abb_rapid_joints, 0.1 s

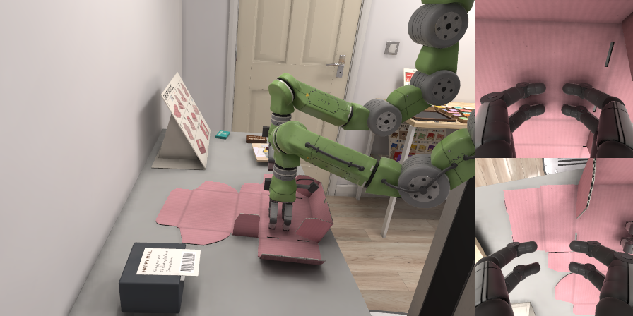R joints -5 -14 54 69 125 141 42, 473 -164 75, 0 0 -100, 3 100 0, 45, tips 18 -30 131, 18 30 130, -18 30 130, -18 -29 130. L joints -22 4 20 79 134 128 65, 468 39 0, 1 0 -100, 3 100 0, 23, tips 18 19 131, 18 -19 130, -18 -20 131, -18 20 131. Torso joints 740. Base. Camera 563 852 543, 3 -92 -40, -100 -6 6
T_ROB_R: MoveAbsJ [-4.8,-13.8,54.5,68.6,125.1,141.1,41.7], vmax, fine, tool0;
T_ROB_R: g_MoveTo 44.5;
T_ROB_R: Set_thumb [18.1,-30.5,131.1];
T_ROB_R: Set_index [18.4,30.0,130.2];
T_ROB_R: Set_middle [-18.4,30.0,130.4];
T_ROB_R: Set_ring [-18.4,-29.2,130.5];
T_ROB_L: MoveAbsJ [-22.1,4.0,19.8,78.8,134.5,127.7,65.1], vmax, fine, tool0;
T_ROB_L: g_MoveTo 22.6;
T_ROB_L: Set_thumb [18.4,19.3,130.5];
T_ROB_L: Set_index [18.4,-19.2,130.4];
T_ROB_L: Set_middle [-18.4,-20.4,130.7];
T_ROB_L: Set_ring [-18.4,19.7,130.7];
Set_torso [740.3];
Set_base [0.0,0.0,0.0];

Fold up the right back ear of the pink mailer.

T_ROB_R: MoveAbsJ [-3.2,-0.7,42.9,61.8,132.7,131.5,47.0], vmax, fine, tool0;
T_ROB_R: g_MoveTo 44.7;
T_ROB_R: Set_thumb [18.1,-30.9,130.6];
T_ROB_R: Set_index [18.4,30.3,130.3];
T_ROB_R: Set_middle [-18.4,30.4,130.5];
T_ROB_R: Set_ring [-18.4,-29.5,130.6];
T_ROB_L: MoveAbsJ [-22.0,4.1,18.1,78.2,136.3,124.9,66.8], vmax, fine, tool0;
T_ROB_L: g_MoveTo 35.7;
T_ROB_L: Set_thumb [18.4,23.8,135.0];
T_ROB_L: Set_index [18.4,-26.6,134.5];
T_ROB_L: Set_middle [-18.4,-23.5,133.5];
T_ROB_L: Set_ring [-18.4,22.9,133.0];
Set_torso [739.2];
